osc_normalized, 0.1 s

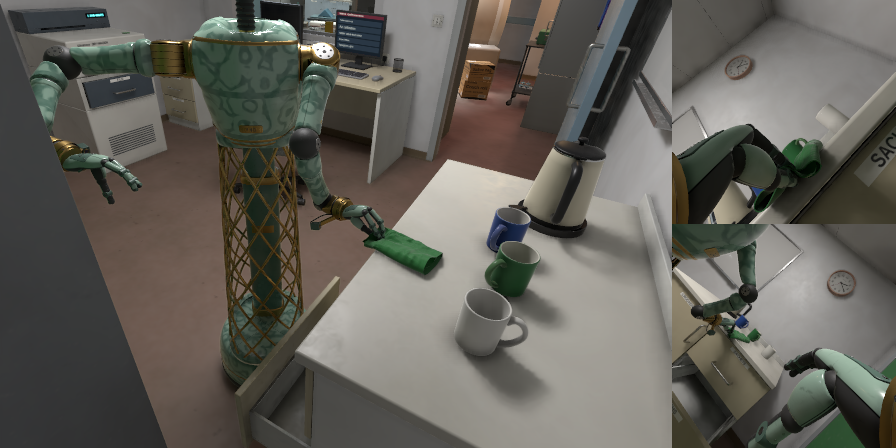R 339 -261 1020, 22 52 -83, 34 76 56, 81, tips 13 -11 103, 18 89 104, 4 89 105. L 338 311 889, 62 57 -53, -40 -36 -84, 0, tips 9 -31 106, 14 -42 105, 2 -42 106. Camera 1094 84 1440, -82 13 -56, 12 99 6

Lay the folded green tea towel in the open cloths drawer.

[0.000, 0.000, 0.000, 0.000, 0.000, 0.000, -1.00, 0.000, 0.000, 0.000, 0.000, 0.000, 0.000, 0.000, 0.000, 0.000, 0.007, 0.001, 0.003, 0.000, 0.000, 0.000, 1.00, 0.000, 0.000, 0.000, 0.000, 0.000, 0.000, 0.000, 0.000, 0.000]
